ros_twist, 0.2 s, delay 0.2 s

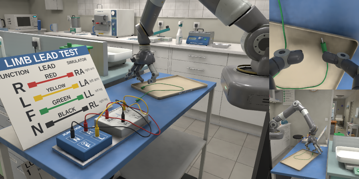R 515 -288 47, -6 5 -100, 83 -55 -7, 34, tips 0 -32 157, 30 124 157, 0 25 160, -30 125 157. Base. Camera 299 857 409, 22 -92 -33, -97 -24 1

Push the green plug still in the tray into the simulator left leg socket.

twist: {linear: {x: 0.019, y: -0.022, z: -0.014}, angular: {x: -0.06, y: -0.09, z: 0.40}}
gripper: {position: 0.023}
thumb: {thumb_x: 0.000, thumb_y: 0.004, thumb_z: -0.005}
index: {index_x: 0.000, index_y: -0.023, index_z: 0.015}
middle: {middle_x: 0.000, middle_y: -0.010, middle_z: -0.010}
ring: {ring_x: 0.000, ring_y: -0.019, ring_z: 0.021}
cmd_vel: {linear: {x: 0.000, y: 0.000}, angular: {z: 0.00}}
